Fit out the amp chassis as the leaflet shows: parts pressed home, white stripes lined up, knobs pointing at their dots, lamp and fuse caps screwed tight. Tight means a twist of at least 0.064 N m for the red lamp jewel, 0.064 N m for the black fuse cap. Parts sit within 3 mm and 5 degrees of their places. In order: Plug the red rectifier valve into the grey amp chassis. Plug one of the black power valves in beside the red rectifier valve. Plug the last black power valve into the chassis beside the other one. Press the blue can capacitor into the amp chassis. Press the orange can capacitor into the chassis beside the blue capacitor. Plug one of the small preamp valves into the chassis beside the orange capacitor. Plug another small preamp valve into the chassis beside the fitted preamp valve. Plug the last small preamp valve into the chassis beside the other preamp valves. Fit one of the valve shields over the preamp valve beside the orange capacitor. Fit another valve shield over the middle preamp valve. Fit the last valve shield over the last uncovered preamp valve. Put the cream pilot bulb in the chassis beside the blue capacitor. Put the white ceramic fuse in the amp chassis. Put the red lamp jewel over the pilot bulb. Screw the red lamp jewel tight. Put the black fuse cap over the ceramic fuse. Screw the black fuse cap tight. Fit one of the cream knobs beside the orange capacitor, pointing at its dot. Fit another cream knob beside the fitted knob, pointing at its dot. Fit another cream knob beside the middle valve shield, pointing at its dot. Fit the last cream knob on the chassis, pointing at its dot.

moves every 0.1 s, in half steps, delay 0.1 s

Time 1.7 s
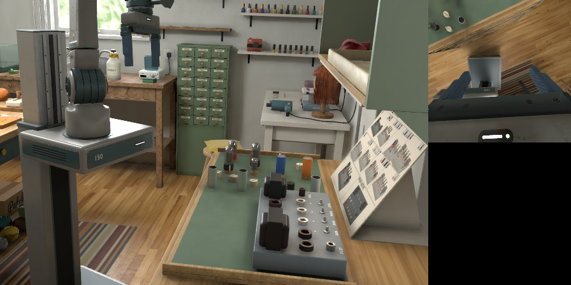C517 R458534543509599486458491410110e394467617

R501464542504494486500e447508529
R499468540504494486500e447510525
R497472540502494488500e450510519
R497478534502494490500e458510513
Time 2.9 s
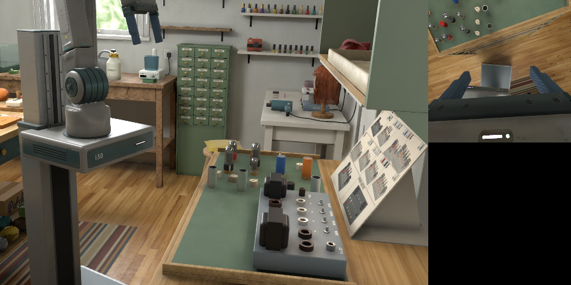C517 R458523557524597490463500407110e379470622

R498504496
hold
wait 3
B500500494
B500500482
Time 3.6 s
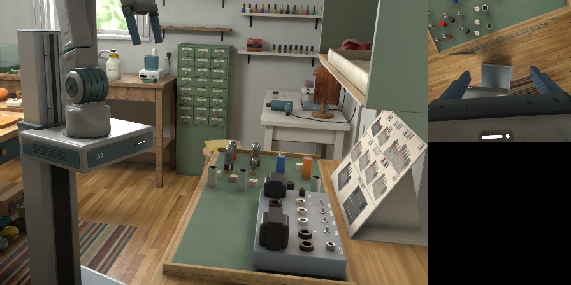C517 R458523557524597490463500407110e379470622

B500500467
R496502496 B499500454
B499500444
B499500435
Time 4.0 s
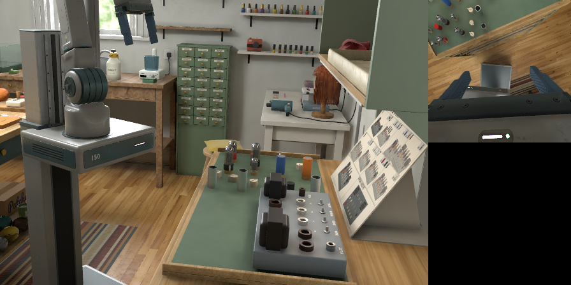C517 R452524551523597488454500411110e380470623

B499500428
R498502496 B499500422
B499500419
B499500418
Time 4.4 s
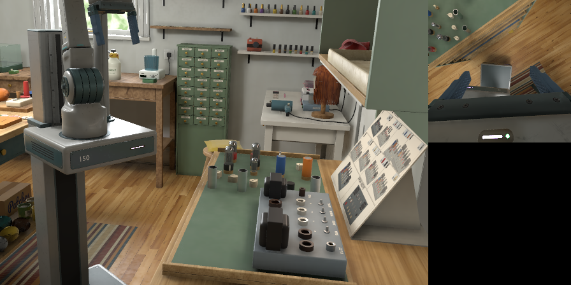C517 R437523539520597484437500422110e382470625

B499500419
B499500422
B499500428
B499500434
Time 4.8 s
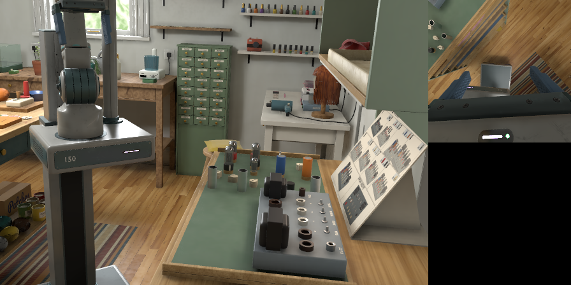C517 R419523529516597480421500438110e384470625

B499500444
B499500457
B499500471
B500500485
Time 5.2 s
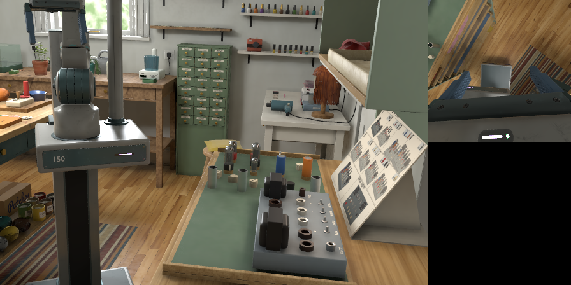C517 R405523526513597478413500451110e385470626

R500502500 B501500497
B503500509
B506500519
B509501530
